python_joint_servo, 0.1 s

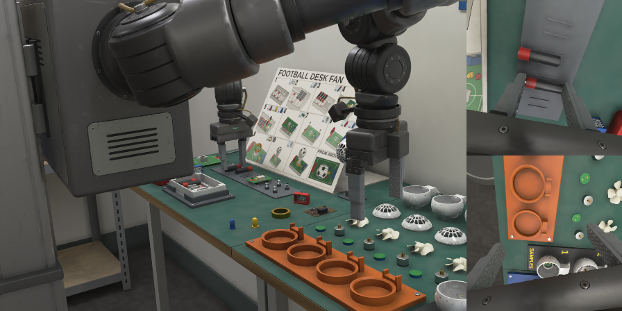R joints 110 36 -114 131 -71 5 -109, 410 -240 151, 0 0 -100, 93 37 0, 110. L joints 95 55 -122 81 -63 7 -149, 516 509 26, 0 0 -100, -100 -6 0, 49. Torso joints 725. Base. Camera -164 -937 469, 41 87 -25, 90 -44 -6
right.servo_j([1.924, 0.631, -1.988, 2.295, -1.236, 0.082, -1.899])
right.gripper.move(0.110)
left.servo_j([1.651, 0.962, -2.125, 1.417, -1.095, 0.116, -2.608])
left.gripper.move(0.049)
torso.move(0.725)
base.move(0.000, 0.000, 0.000)

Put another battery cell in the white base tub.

right.servo_j([1.924, 0.632, -1.988, 2.297, -1.236, 0.081, -1.898])
left.servo_j([1.683, 0.974, -2.119, 1.447, -1.127, 0.116, -2.597])
left.gripper.move(0.041)
